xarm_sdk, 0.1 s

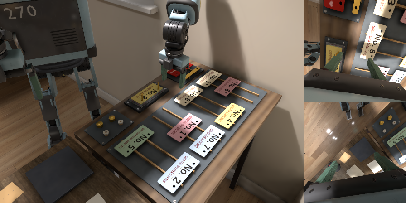R 425 -80 254, 0 0 -100, 0 100 0, 110. L 266 430 82, 0 0 -100, 86 50 0, 76. Base. Camera 976 110 627, -73 24 -64, 32 95 -2
right.set_servo_cartesian([424.7, -80.1, 254.4, 180.0, 0.0, 180.0])
right.set_gripper_position(850)
left.set_servo_cartesian([266.2, 430.2, 81.5, 180.0, -0.3, 120.2])
left.set_gripper_position(588)
base.move(0.0, 0.0, 0.0)

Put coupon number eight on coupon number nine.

right.set_servo_cartesian([424.7, -80.1, 254.5, 180.0, 0.0, 180.0])
left.set_servo_cartesian([283.8, 476.3, 73.2, 179.7, 0.0, 119.7])
base.move(0.0, 0.1, 0.0)
